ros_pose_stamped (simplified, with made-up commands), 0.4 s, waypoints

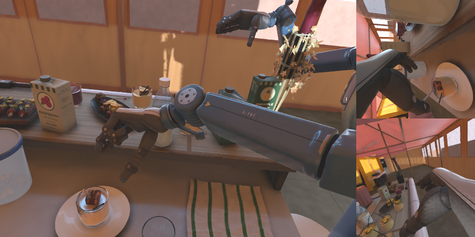R 676 47 1392, 15 82 -56, 95 3 30, 136, tips 21 -15 175, 30 148 177, 6 149 178, -18 150 173, -40 147 146. L 694 766 1128, 21 70 -68, -96 29 0, 115, tips 21 2 176, 34 -134 178, 9 -135 178, -14 -57 94, -30 -56 85. Camera 310 1080 1558, 44 -74 -51, -83 -55 8
right_pose: {position: {x: 0.6762, y: 0.0471, z: 1.3922}, orientation: {x: -0.562, y: -0.680, z: -0.411, w: 0.229}}
right_gripper: {position: 0.1363}
right_thumb: {thumb_x: 0.0212, thumb_y: -0.0155, thumb_z: 0.1753}
right_index: {index_x: 0.0299, index_y: 0.1484, index_z: 0.1770}
right_middle: {middle_x: 0.0056, middle_y: 0.1491, middle_z: 0.1780}
right_ring: {ring_x: -0.0178, ring_y: 0.1497, ring_z: 0.1727}
right_little: {little_x: -0.0399, little_y: 0.1470, little_z: 0.1459}
left_pose: {position: {x: 0.6945, y: 0.7658, z: 1.1282}, orientation: {x: -0.547, y: 0.737, z: 0.236, w: 0.320}}
left_gripper: {position: 0.1154}
left_thumb: {thumb_x: 0.0212, thumb_y: 0.0023, thumb_z: 0.1765}
left_index: {index_x: 0.0337, index_y: -0.1343, index_z: 0.1783}
left_middle: {middle_x: 0.0089, middle_y: -0.1346, middle_z: 0.1779}
left_ring: {ring_x: -0.0140, ring_y: -0.0569, ring_z: 0.0939}
left_little: {little_x: -0.0304, little_y: -0.0555, little_z: 0.0849}

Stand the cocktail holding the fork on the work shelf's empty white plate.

right_pose: {position: {x: 0.6773, y: 0.0466, z: 1.3916}, orientation: {x: -0.562, y: -0.680, z: -0.412, w: 0.229}}
left_pose: {position: {x: 0.6925, y: 0.7612, z: 1.1420}, orientation: {x: -0.547, y: 0.736, z: 0.239, w: 0.319}}
left_gripper: {position: 0.1152}
left_thumb: {thumb_x: 0.0212, thumb_y: 0.0015, thumb_z: 0.1765}
left_index: {index_x: 0.0337, index_y: -0.1339, index_z: 0.1782}
left_middle: {middle_x: 0.0088, middle_y: -0.1338, middle_z: 0.1779}
left_ring: {ring_x: -0.0140, ring_y: -0.0569, ring_z: 0.0938}
left_little: {little_x: -0.0301, little_y: -0.0552, little_z: 0.0847}
